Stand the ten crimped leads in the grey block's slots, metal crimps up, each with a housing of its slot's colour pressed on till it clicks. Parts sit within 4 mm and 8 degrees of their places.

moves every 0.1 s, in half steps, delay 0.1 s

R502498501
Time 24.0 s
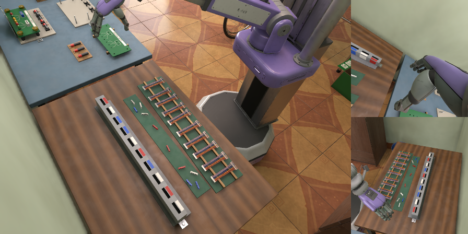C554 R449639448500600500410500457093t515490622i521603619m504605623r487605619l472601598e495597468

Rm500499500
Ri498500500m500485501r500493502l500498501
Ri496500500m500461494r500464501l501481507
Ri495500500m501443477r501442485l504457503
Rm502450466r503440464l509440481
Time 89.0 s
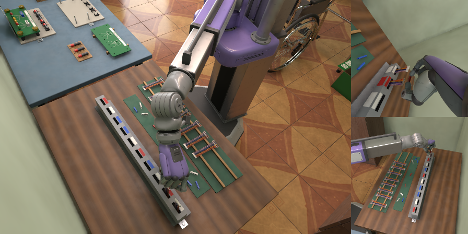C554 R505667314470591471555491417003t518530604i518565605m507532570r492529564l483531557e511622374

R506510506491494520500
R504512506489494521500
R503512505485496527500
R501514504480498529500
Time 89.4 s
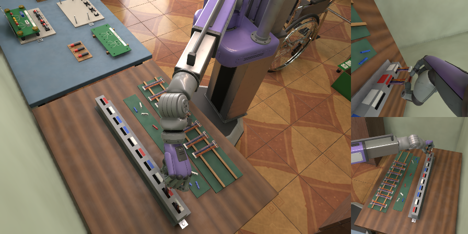C554 R506669315460584464559494419003t518530604i518565605m507532570r492529564l483531557e515625376

R499510502485500520500
R498504499492500510500
R496500499
hold
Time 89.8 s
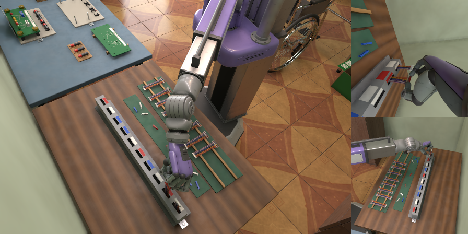C554 R505671314451576458560494420003t518530604i518565605m507532570r492529564l483531557e519630380

hold
R500498500
hold
R500498500
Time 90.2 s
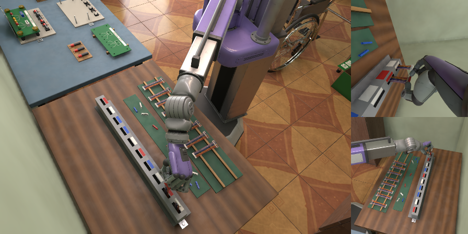C554 R505671314450576458560494420003t518530604i518565605m507532570r492529564l483531557e519631380

hold
R499498502
R499498504
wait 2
R500498500
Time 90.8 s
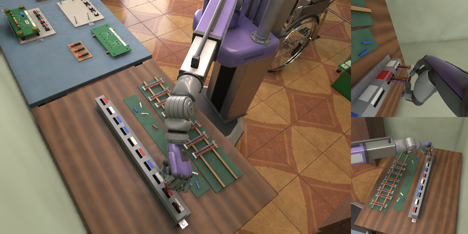C554 R505671314451576458560494420003t518530604i518565605m507532570r492529564l483531557e519631380

hold
hold
R502498501
R503496499t499506497i501493496
hold
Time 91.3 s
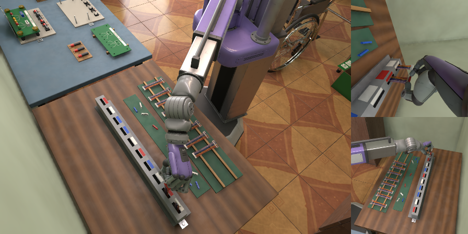C554 R505671314451576458560494420003t518530604i518565605m507532570r492529564l483531557e519631380

hold
Ri502492496
Rt500507497
hold
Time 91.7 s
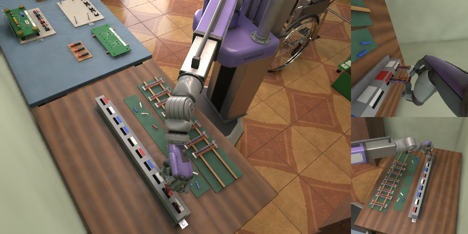C554 R505671313451576458560494420003t517530604i518565605m507532570r492529564l483531557e519630379

R499498502501500498500
R499498504504500493500
R497498503508500490500
R495496503511500487500
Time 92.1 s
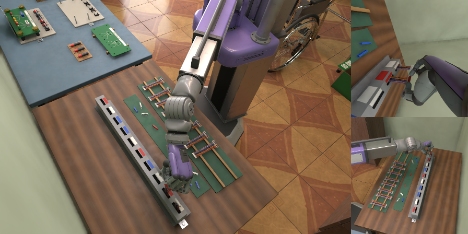C554 R505671313451576458560494420003t517530604i519565605m507532570r492529564l483531557e519630379

R496496501512500483500
R497494501513500481500
R497496501513500481500
R496496501515500480500
